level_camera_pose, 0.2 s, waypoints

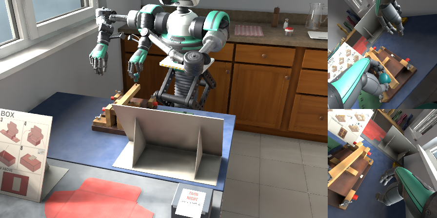R -317 575 1523, 0 100 0, -32 0 -95, 30, tips 15 24 125, 24 70 126, 6 69 125, -10 40 66, -21 39 60. L -147 607 1551, 1 100 -1, 52 0 86, 27, tips 15 -26 124, 24 -67 125, 6 -68 125, -10 -43 56, -22 -42 51. Base. Camera 1542, 0 46 89, 100 0 0
R421644631500600500468500405030t500500500i500500500m500500500r500500500l500500500 L463652638501600499552500586027t500500500i500500500m500500500r500500500l500500500 B500500500

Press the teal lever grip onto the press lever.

R421644631500600500468500405031m500499500r500500499 L463652638501600500552500586012t502475492i498511497m500513495l501501501
